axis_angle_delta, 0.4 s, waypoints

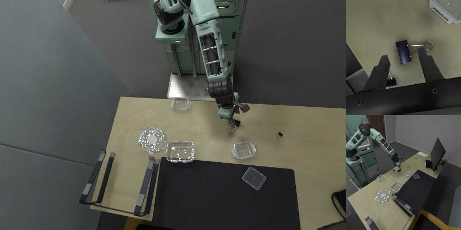R 722 237 82, 13 35 -93, 95 -32 1, 49. Camera 1060 143 908, -36 -21 -91, -15 97 -17

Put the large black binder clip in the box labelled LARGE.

position: 0.2 1.2 -1.6; rotation: 0.18 0.52 0.84 1.5
